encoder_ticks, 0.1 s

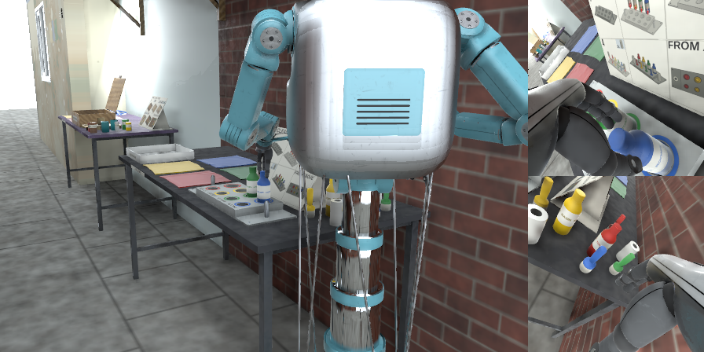R joints -34 35 -11 136 5 -57 26, 250 -241 178, 0 0 -100, 98 18 0, 96, tips 15 -12 123, 21 106 124, 4 106 125. L joints 22 18 -26 82 4 -62 36, 524 240 146, 0 0 -100, -98 -18 0, 52, tips 15 -14 125, 21 -80 126, 4 -80 126. Torso joints 513. Base. Camera -1239 293 532, 97 -3 -22, -3 -100 0
1663,2450,1922,3593,2110,1396,2341,96,15,-12,123,21,106,124,4,106,125,2295,2258,1756,2977,2090,1342,2459,52,15,-14,125,21,-80,126,4,-80,126,513,0,0,2048

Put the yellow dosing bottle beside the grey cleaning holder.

1663,2450,1922,3593,2109,1396,2341,96,15,-12,123,21,106,124,4,106,125,2297,2269,1764,3026,2103,1295,2452,52,16,-13,125,21,-80,126,4,-81,126,513,0,0,2048
